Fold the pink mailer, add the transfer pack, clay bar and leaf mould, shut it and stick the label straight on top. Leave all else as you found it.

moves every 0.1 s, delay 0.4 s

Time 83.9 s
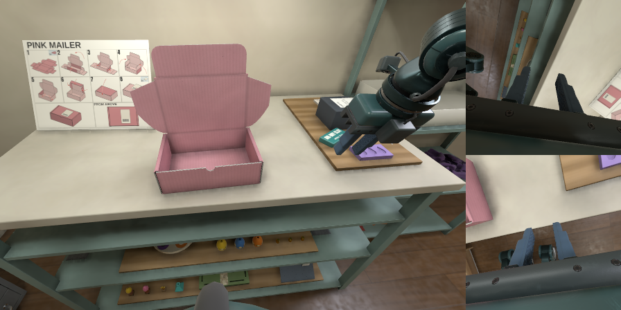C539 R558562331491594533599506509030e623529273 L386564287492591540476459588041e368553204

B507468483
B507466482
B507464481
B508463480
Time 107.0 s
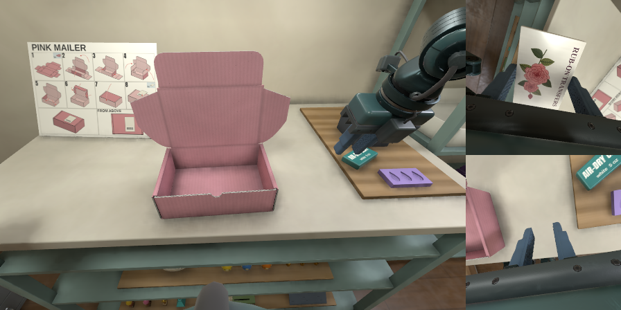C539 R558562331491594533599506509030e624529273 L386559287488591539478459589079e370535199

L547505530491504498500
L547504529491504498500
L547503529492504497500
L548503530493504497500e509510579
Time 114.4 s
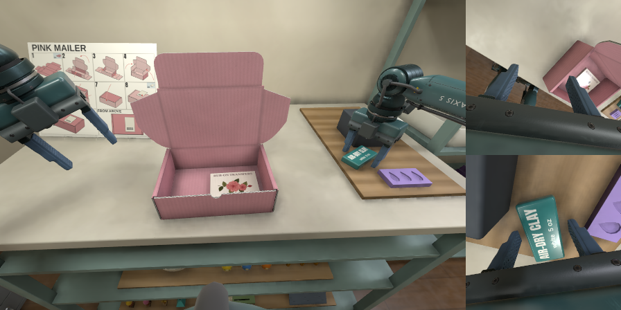C539 R590590359500600500555500417070e615536288 L434556323525596516580471553075e373536266

R500498500
R500490500500500500492
R500480500
R500469500
R500462500
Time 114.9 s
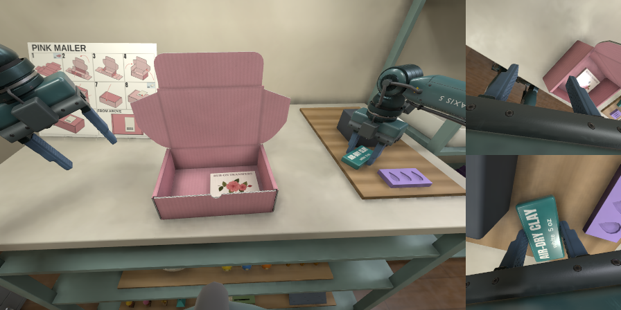C539 R590590359500600500555500417050e615536288 L434556323525596516580471553075e373536266

R500458500e496483501
R500460500
R500473500
hold
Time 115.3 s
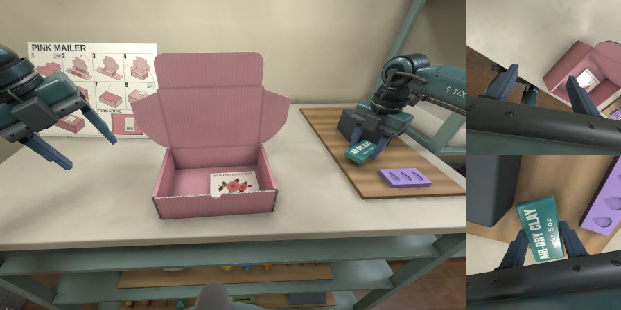C539 R590583359500600500555500417050e615533288 L434556323524596515580471553075e373536266

hold
hold
hold
R481499488500497500500
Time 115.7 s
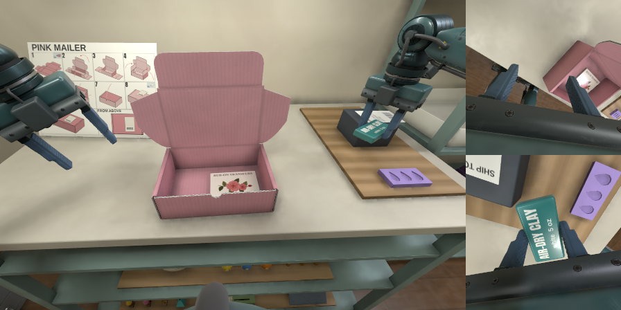C539 R590567359500600500555500417050e613527289 L434555323525596515580471553075e373536266

R463498476500493500500
R455496469500491500500
R456496469500491500500
R456497470500491500500
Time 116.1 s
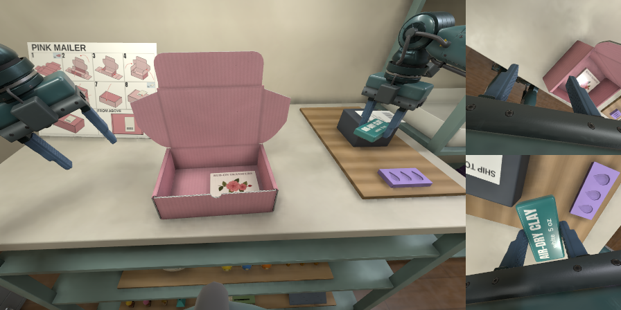C539 R590567359500600500555500417050e613527289 L434555323525596516580471553075e373536266

R455497470499491501500e496494503
R453497471499491501500e492492507
R453498475500490500500e489494511
R452499480500488500500e482493517
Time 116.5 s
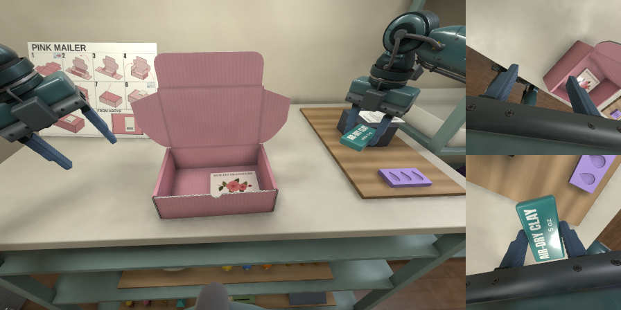C539 R574566348501600501564500423050e615527287 L434555323525596515580471553075e373536266

R451500485499487500500e476492521
R449500491499486500500e471493524
R447501496500485501500e465495526
R446502499500484501500e462495525
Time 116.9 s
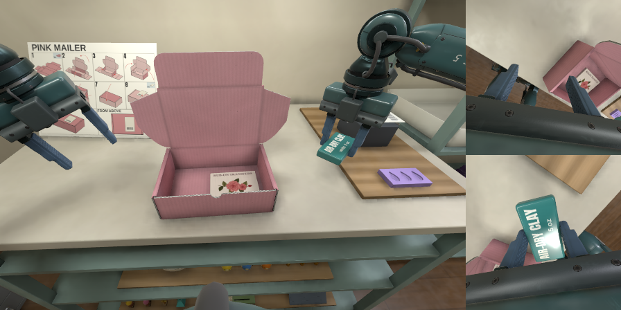C539 R554565336500600501574500433050e612525289 L434555323524596515580471553075e373536266

R447502500500484500500e459494523
R446501500500483500500
R446501500500483500500
R447502500500484501500
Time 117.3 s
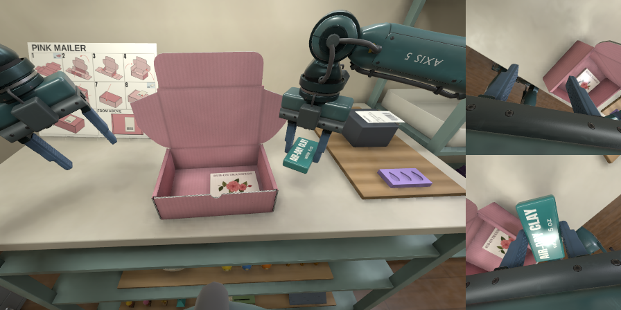C539 R533566332500600500586500449050e600522299 L434555323524596515580471553075e373536266

R446502500501484501500
R446502500501484501500
R447502500500484500500
R451505500500485500500
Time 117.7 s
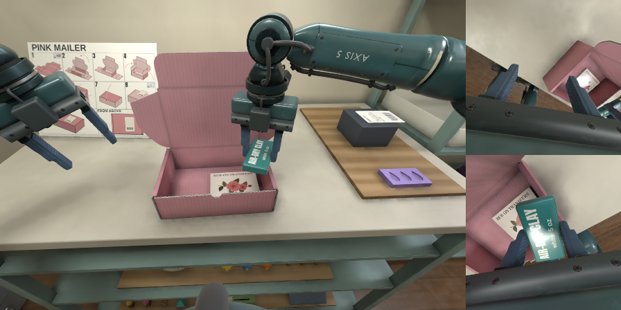C539 R510566332501600499596499471050e581520309 L434555323524596516580471553075e373536266

R458511500500487500500
R474523501501492501500
R490536501
R499543500500499500500
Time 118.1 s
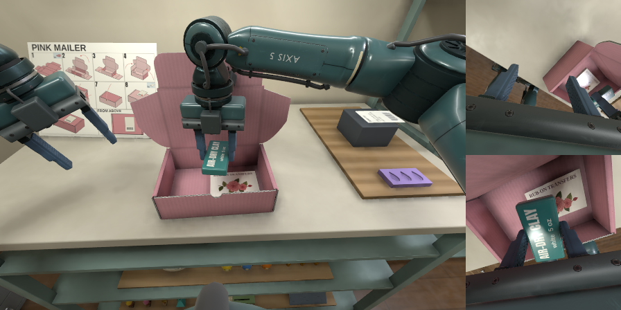C539 R488568332500600500600500494050e560521313 L434555323524596516580471553075e373536266

R501542500e501518503
R500533500e500514502
R501523500500500500515e501509501
R501512500
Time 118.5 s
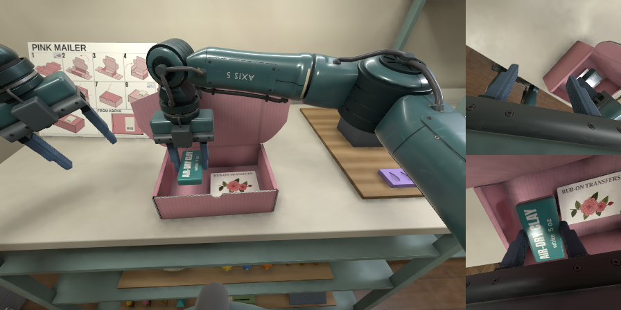C539 R476577332500600500600500507050e549526314 L434555323524596516580471553075e373536266

R500503500
hold
hold
hold
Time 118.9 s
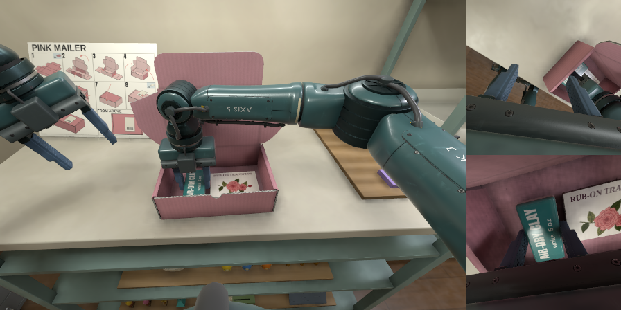C539 R476591332500600500600500508050e549532315 L434555323524596515580471553075e373536266

R500497500
R500484500
R500468500
R501455500
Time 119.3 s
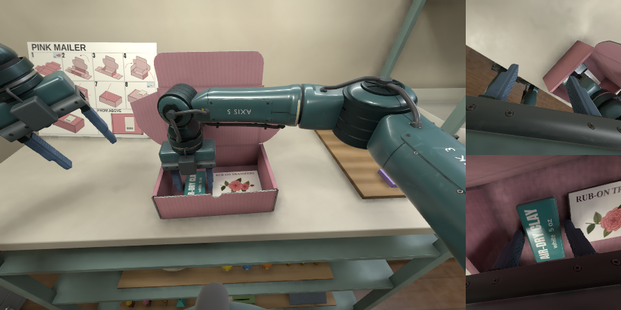C539 R476592332500600500600500508065e549532315 L434555323525596515580471553075e373536266

R504452500500501500503
R516461500500505500500
R530475500500510500503
R543487500500513500500
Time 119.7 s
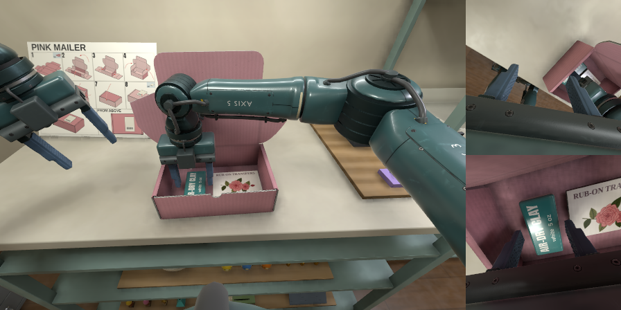C539 R476586332500600500600500508065e549529315 L434555323525596515580471553075e373536266

R550494500500515500500
R553497500500516500500
R555497500500517500504
R554497500500517500500
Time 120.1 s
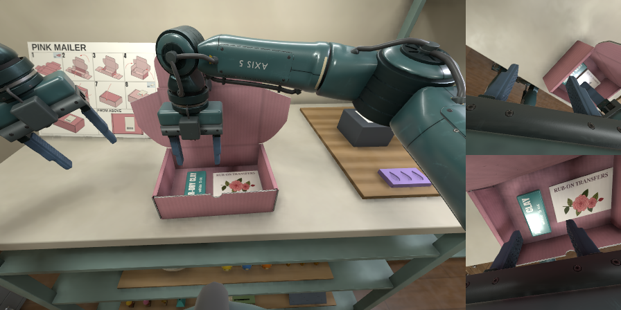C539 R482569332500600500600500501069e555521313 L434555323525596516580471553075e373536266

R553497500499516500500e548499482
R553497500499516500500
R553497500500516499504
R554498500500517499500
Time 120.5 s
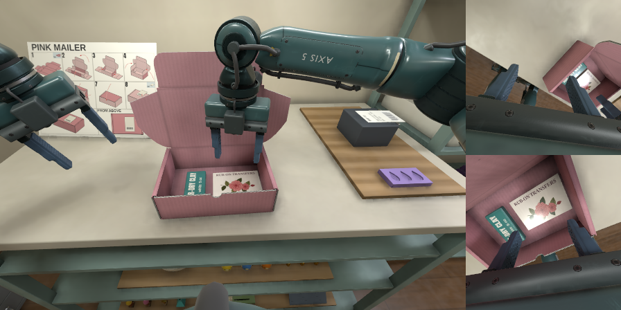C539 R504567332500600501598501478073e576521310 L434555323525596515580471553075e373536266

R554498500500517499500
R553499501500517500500
R553500502500518500500
R553501504499519500500e529506471
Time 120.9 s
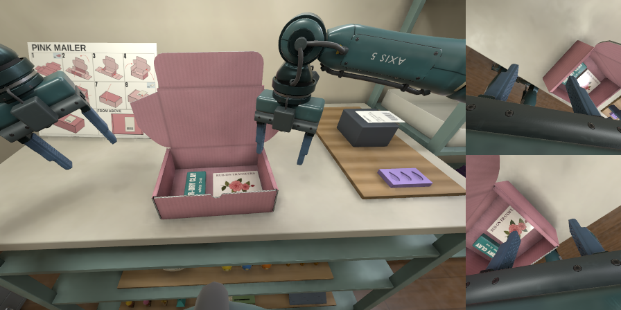C539 R527566332499600500589501455077e596522302 L434555323525596516580471553075e373536266

R553503504499519499503e525505472
R553504505500520499500
R554506506500521499500
R553506507500521500500
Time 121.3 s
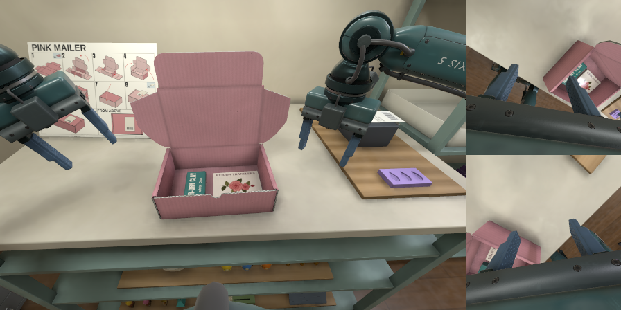C539 R549566332499600501575501434077e611525290 L434555323525596515580471553075e373536266

R553506507500522500500
R552506506500521500500
R553506506500521499500
R553506506500521499500
